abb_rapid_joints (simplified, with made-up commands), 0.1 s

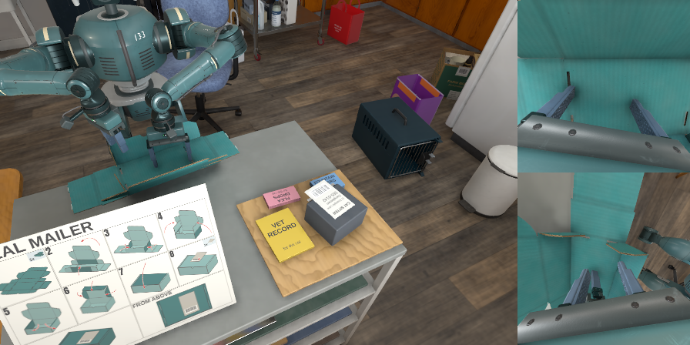R joints 109 33 -98 97 -72 86 -56, 461 -105 121, 0 9 -100, -88 -48 -5, 50. L joints 105 19 -111 97 -88 69 -111, 478 36 16, 19 -3 -98, -15 -99 0, 100. Torso joints 258. Base. Camera 1296 -28 757, -63 29 -72, 41 91 0
T_ROB_R: MoveAbsJ [108.7,33.2,-97.7,96.6,-71.6,86.2,-56.4], v10, fine, tool0;
T_ROB_R: g_MoveTo 49.9;
T_ROB_L: MoveAbsJ [104.9,19.1,-110.7,97.3,-88.2,68.6,-111.5], v10, fine, tool0;
T_ROB_L: g_MoveTo 99.6;
Set_torso [258.1];
Set_base [0.0,0.0,0.0];

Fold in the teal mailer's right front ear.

T_ROB_R: MoveAbsJ [112.1,33.3,-101.7,96.8,-70.9,87.4,-38.8], v200, fine, tool0;
T_ROB_R: g_MoveTo 85.4;
T_ROB_L: MoveAbsJ [103.5,19.3,-111.4,97.2,-88.3,67.6,-111.8], v100, fine, tool0;
Set_torso [257.0];
